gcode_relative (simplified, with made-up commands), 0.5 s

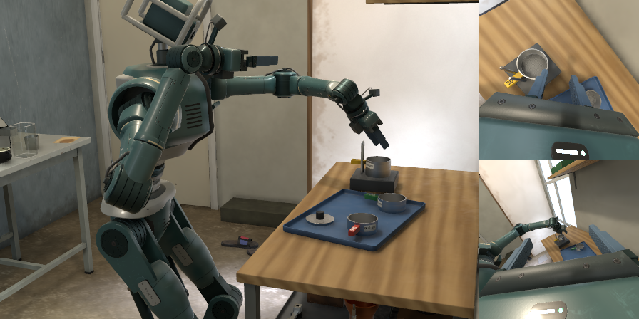R 335 -204 480, 56 82 -7, 82 -57 -4, 110. L 625 266 169, 51 30 -81, 52 -85 1, 42. Base. Camera 643 -1630 626, -23 94 -26, 97 23 -3

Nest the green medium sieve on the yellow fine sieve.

T2 G91 G1 X-16.0 Y-31.3 Z-19.9 A0.2 B-0.1 C-20.4 S42.3
